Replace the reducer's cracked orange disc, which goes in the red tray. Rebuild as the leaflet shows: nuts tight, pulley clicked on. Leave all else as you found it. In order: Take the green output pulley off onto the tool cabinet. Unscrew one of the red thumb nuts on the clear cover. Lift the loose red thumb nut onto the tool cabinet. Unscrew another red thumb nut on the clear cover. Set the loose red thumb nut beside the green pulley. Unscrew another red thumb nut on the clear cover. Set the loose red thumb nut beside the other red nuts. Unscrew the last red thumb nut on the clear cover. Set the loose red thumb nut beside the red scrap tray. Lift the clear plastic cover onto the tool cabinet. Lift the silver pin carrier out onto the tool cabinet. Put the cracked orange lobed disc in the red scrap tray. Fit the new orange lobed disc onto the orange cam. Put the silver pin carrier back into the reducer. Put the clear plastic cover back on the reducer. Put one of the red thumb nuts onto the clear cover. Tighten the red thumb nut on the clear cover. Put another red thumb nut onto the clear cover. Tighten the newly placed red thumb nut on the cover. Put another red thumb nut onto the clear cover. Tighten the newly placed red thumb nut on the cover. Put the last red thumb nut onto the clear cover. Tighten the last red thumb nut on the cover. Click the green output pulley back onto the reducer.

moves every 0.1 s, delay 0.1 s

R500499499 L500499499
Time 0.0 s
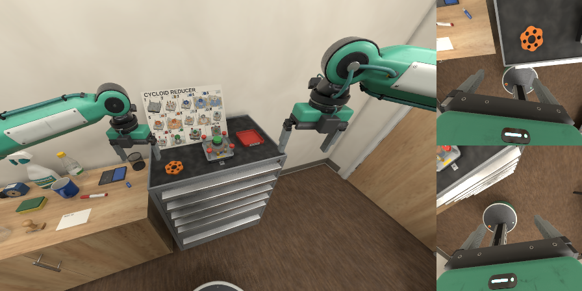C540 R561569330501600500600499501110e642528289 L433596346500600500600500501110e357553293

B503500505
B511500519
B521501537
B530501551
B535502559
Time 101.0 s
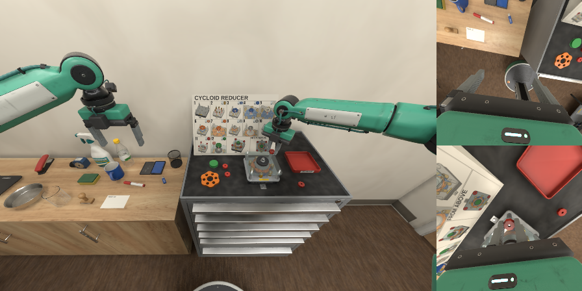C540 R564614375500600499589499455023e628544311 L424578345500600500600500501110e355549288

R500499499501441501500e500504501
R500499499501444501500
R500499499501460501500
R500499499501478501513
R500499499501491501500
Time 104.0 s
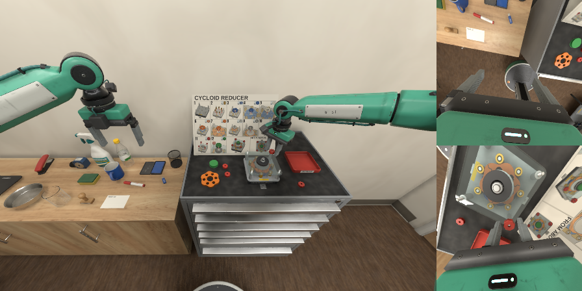C540 R563614375500600500455500589036e624531311 L424578345500600500600500501110e355549288

R500499499500559500500
R501499498499556500500
R501499498499540500500e493492502
R500499499500522500476
R500499499500509500500
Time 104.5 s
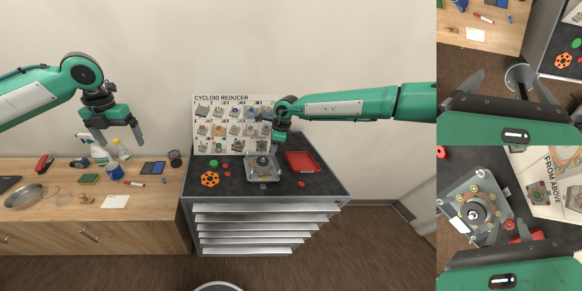C540 R563613376500600500536500593026e622526311 L424578345500600500600500501110e355549288

hold
R501499499500500500500
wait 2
R501499499500475500500
R501499499501450500500
R501499499501442500500
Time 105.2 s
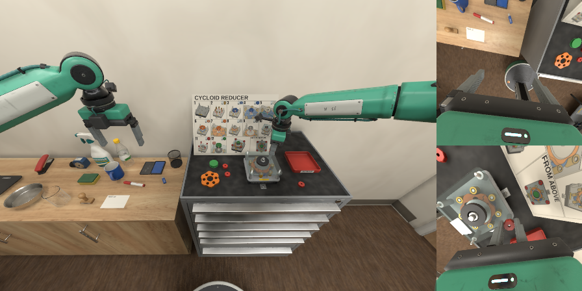C540 R564613375500600500513500599023e623529311 L424578345500600500600500501110e355549288

R501499499501441500500e503510502
R501499500501441500500
R501499500501441500500
R501499500501441501500e502510502
R501499500501441501500
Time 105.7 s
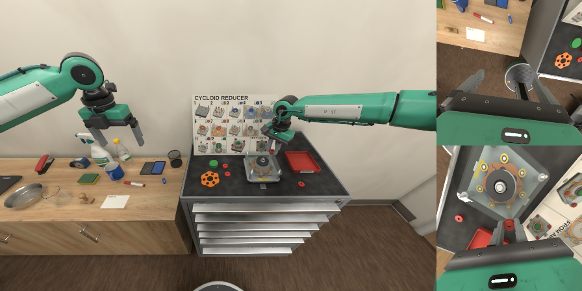C540 R564613375500600499417501555023e625534311 L424578346500600500600500501110e355549288

R500499500502441501500
R500499500502440501500e502507501
R500499500501440501500
R500499500501441501500
R500499500501441501500e501507501
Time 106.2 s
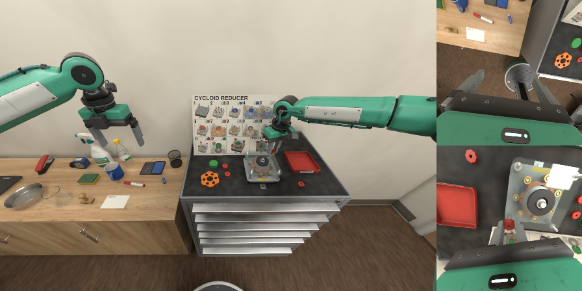C540 R564614375501600499414500448023e627538311 L424579346500600500600500501110e355549288

R499499500501441501500
R499499500501441501500
R499499500501441501500e501507501
R499499500501440501500
R499499499501440501500
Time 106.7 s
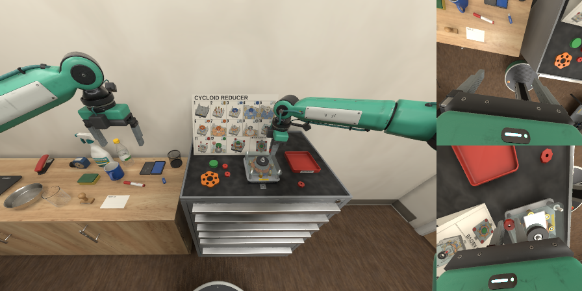C540 R564613375501600499509499400023e628541311 L424578346500600500600500501110e355549288

R499499499501441501500e501506501
R499499499501441501500
R499499499501441501500
R499499499501441501500e500505501
R499499499501441501500
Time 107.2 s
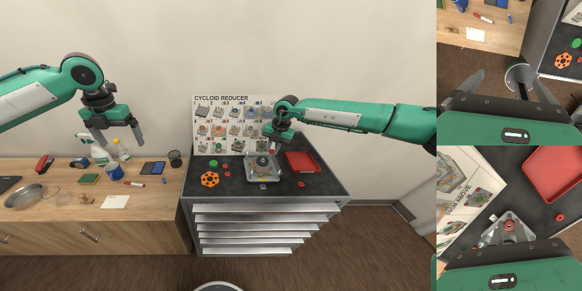C540 R564613376501600499594499465023e628544311 L424579345500600500600500501110e354549288

R500499498501444501500
R500499498501460501500
R500499498501478501513e499500501
R500499498500490501500
hold
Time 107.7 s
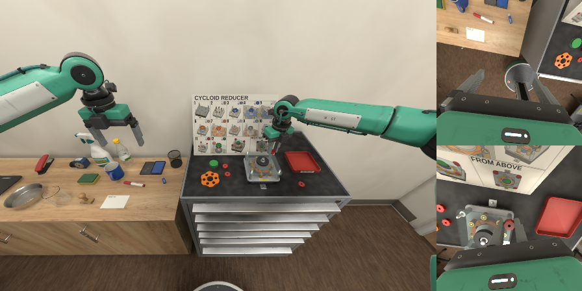C540 R563613375500600500593500538036e629545311 L424579345500600500600500501110e355549288

R501499499500500500500
R501499500500505500500
R500499499500525500500
R500499499500547500500
R500499499500557500500e497497502
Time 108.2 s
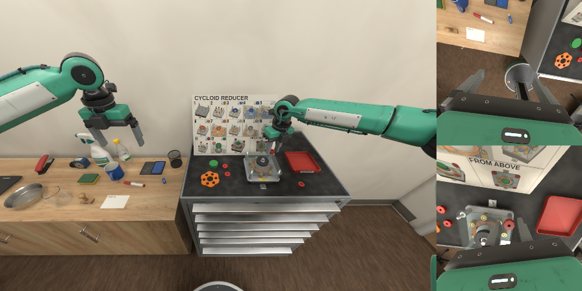C540 R564613375500600500599500514036e629545311 L424579345500600500600500501110e355549288

R500499499499559500500
R500499499499559500500e497494501
R501500499500559500500
R500499499500559500500
R500499498500559500500e497494501
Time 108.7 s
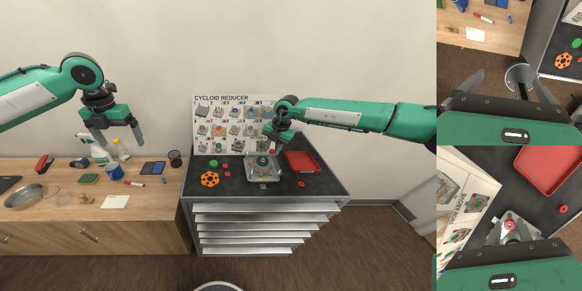C540 R564613376500600500556500417036e628542311 L424578345500600500600500501110e355549288

R500499499500560500500
R500499499500559501500
R500499499499559501500e497495501
R501499499499559500500
R500499499500559500500
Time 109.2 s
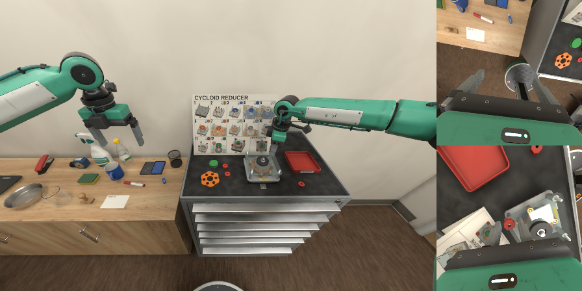C540 R563613376500600500449500414036e627539311 L424578345500600500600500501110e355549288

R500499498500559500500e496492501
R501499499499559500500
R501499499499558500500
R500499499500552500500
R500498499500542500500
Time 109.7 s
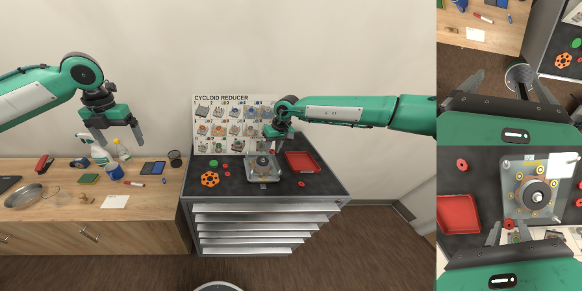C540 R564613375500600500400500507036e626535311 L424578345500600500600500501110e355549288

R500499499500525500500
R500500499500510500476
hold
hold
R500499499
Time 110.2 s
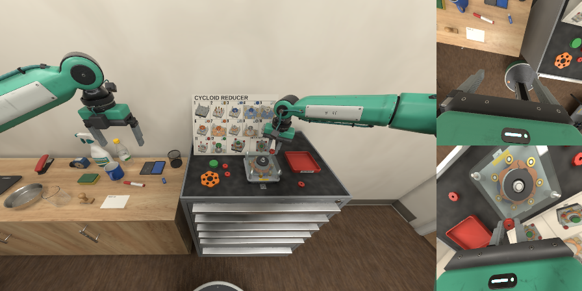C540 R564613376500600500408500538023e626535311 L424578345500600500600500501110e355549288

R500499499500496500500e497498502
R500499499500478500500e498501502
R500499499501458500500
R500499499501449500500
R500499499501448500500e501505501
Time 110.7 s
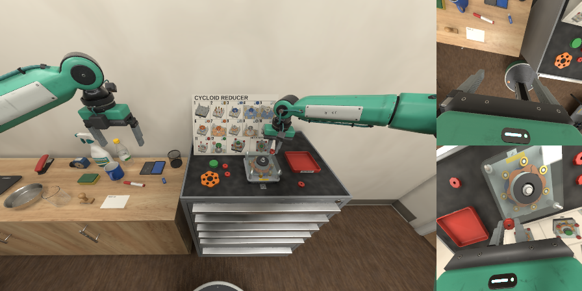C540 R564613375500600500400500496023e626536311 L424578345500600500600500501110e355549288

R500499499501448500500
R500499499501447500500
R500499499501447500500
R500499499501448500500e500507502
R500499499501448500500
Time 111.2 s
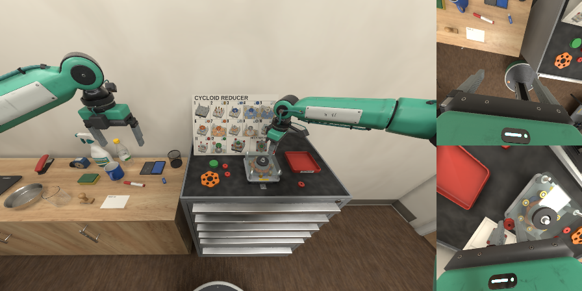C540 R564613375500600500449500414023e627540311 L424579345500600500600500501110e355549288

R500499499501447501500e500504501
R500499499501447501500
R500499499501448500500
R500499499501448500500
R500499500501447501500e500504501
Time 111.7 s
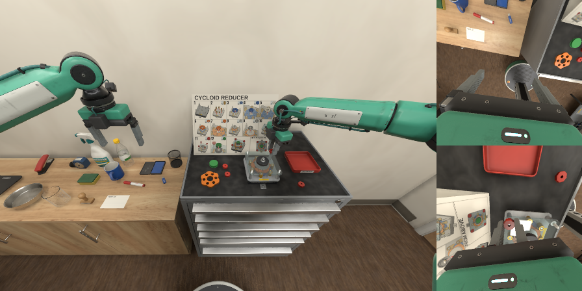C540 R563613375500600499544499410023e628543311 L424578345500600500600500501110e355549288

R500497500501447501500
R501494499501451500500
R500496499501470500500
R500498499
hold
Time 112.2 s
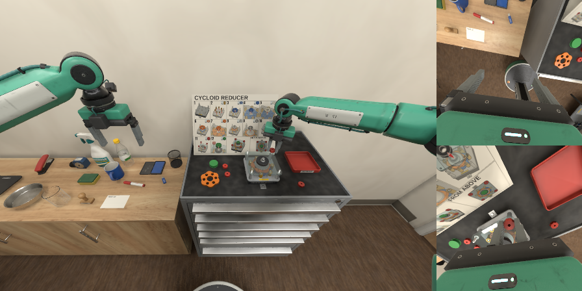C540 R563612375500600500594500466023e629544311 L424578346500600500600500501110e355549288

R500499499500500500500
hold
R500498499
R501491499
R502485498501502500500
R509488494501505500500
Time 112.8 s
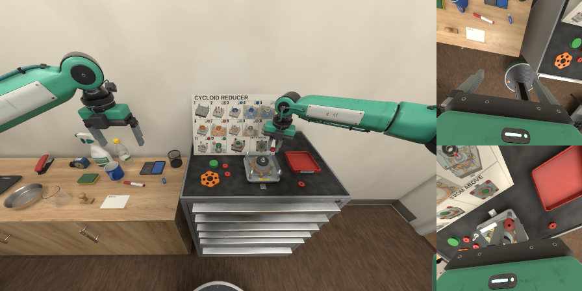C540 R564609375500600500594500466023e629543310 L424578345500600500600500501110e355549288

R517495488500507500500
R528505481499511500500e519500481
R537514476500516500500
R541519473500518500500
R543522472499518500500
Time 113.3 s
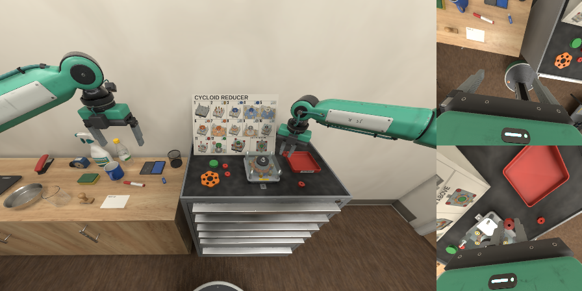C540 R577612367500600501585501447023e638543301 L424578345500600500600500501110e355549288

R541524474499518500500
R538524476500518500500
R531524479500516499500
R523523484500513499500
R512521491500508500500e505505492
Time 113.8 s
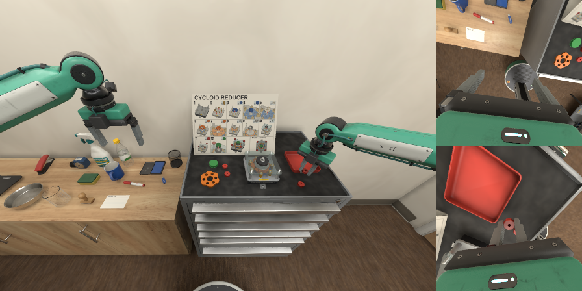C540 R598626354500600500562500422023e653552282 L424578346500600500600500501110e354549288

R505518495500505500500
R501512498
R500507499500501500500
R500502499
R500501499
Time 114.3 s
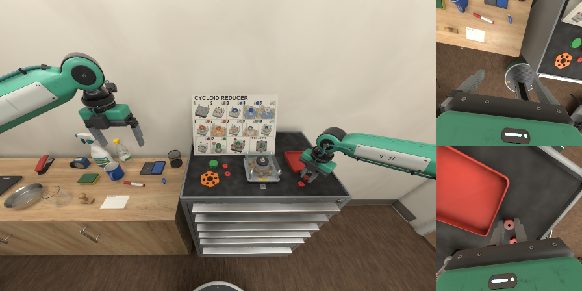C540 R599633353500600500558500419023e653554281 L424579346500600500600500501110e355549288

hold
hold
R500500499500500500510
R500499499500500500508
hold
R500496499
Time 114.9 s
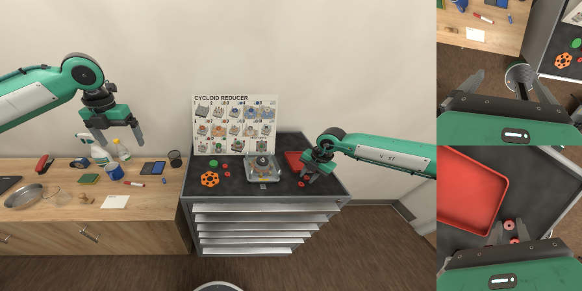C540 R599633353500600500558500418031e653554281 L424579346500600500600500501110e354549288

R499488499
R499480499
R496476499500504500500
R490474501500508500533
R478473503500510500500
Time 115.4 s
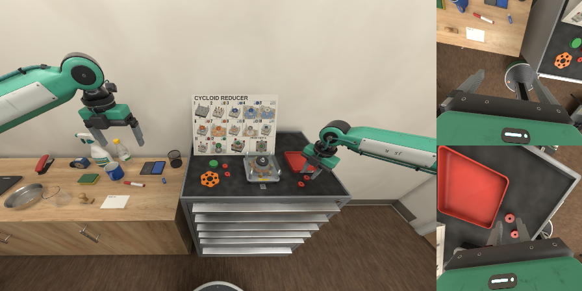C540 R598624353500600500554500416031e653552280 L424579346500600500600500501110e354549288

R467473505500512500500e486483522
R457473507500515500500
R451473508500516500500
R448475507500516500500
R448477507500516500500
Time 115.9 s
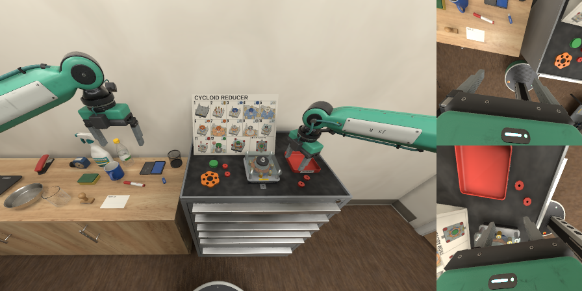C540 R574609357500600500528500404064e643542296 L424578346500600500600500501110e355549288

R450480508500516501500e468484533
R453484507500515501500e467484530
R462491505500512500500
R473498504500509500500
R485506501500505501500
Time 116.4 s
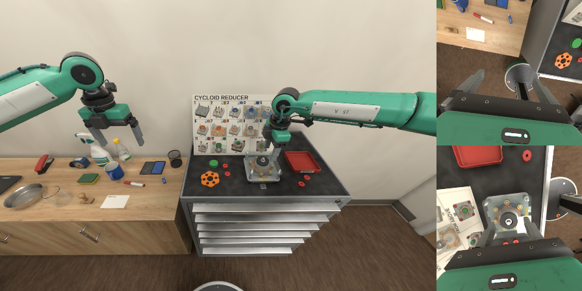C540 R552602361501600500503500400064e628535310 L424578345500600500600500501110e355549288

R495509500500502501500
R501507499
hold
R501500499
R500500499
hold
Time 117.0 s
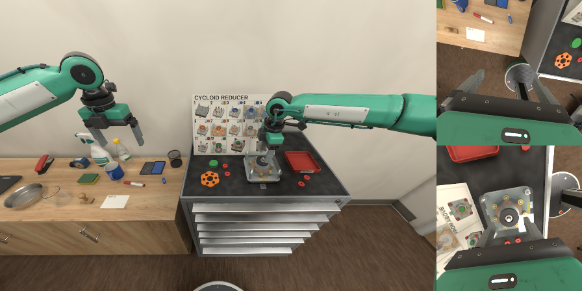C540 R550605362500600500501500400064e627537311 L424578345500600500600500501110e355549288

R500499499500501500500
hold
hold
R501508499
R500516499
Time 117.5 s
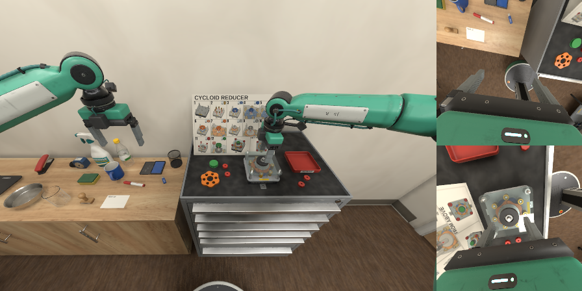C540 R550606362500600500500500400064e626537311 L424578345500600500600500501110e355549288

R500518499
R500516499
R501510498
R501504499
hold
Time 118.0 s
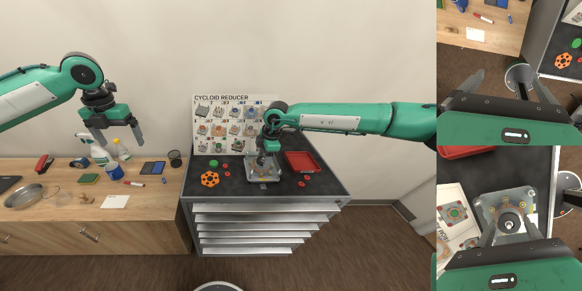C540 R550614362500600500500500400064e626541312 L424578345500600500600500501110e355549288

R500500499
R500500499500500500476
hold
hold
hold
hold
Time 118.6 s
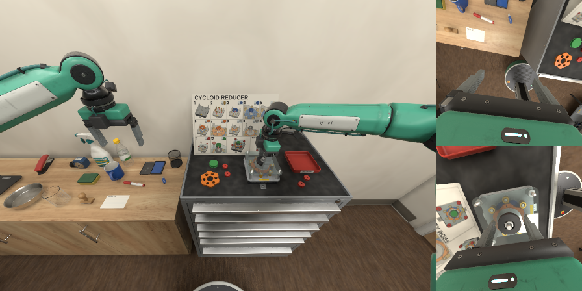C540 R550614362500600500500500400064e626541313 L424578345500600500600500501110e355549288

hold
hold
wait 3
R501494498
R501488498e499493499
R500479499e499489498
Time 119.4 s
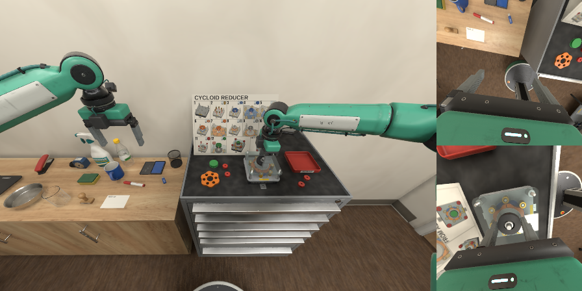C540 R550613361500600500500500400051e626540312 L424578345500600500600500501110e355548288

R501473499e500489497
R510476500e504492494
R521483503
R536493508
R548500512
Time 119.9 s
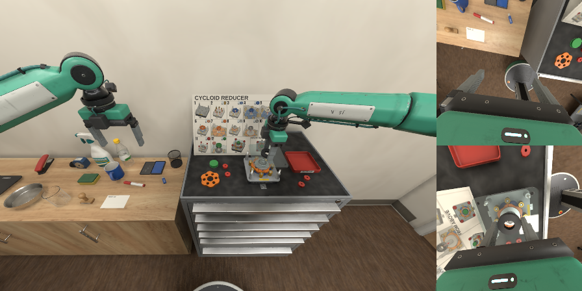C540 R557602363500600500500500400051e632537307 L424579345500600500600500501110e355549288

R556505517501500500500
R558506523e516509485
R556508529e508507493
R551509534
R546512540
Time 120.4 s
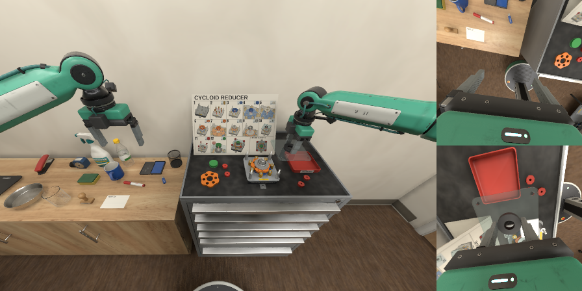C540 R586606376499600500500500400051e639542300 L424578346500600500600500501110e354549288

R541514545
R534515549
R528516551
R520518547
R513519540
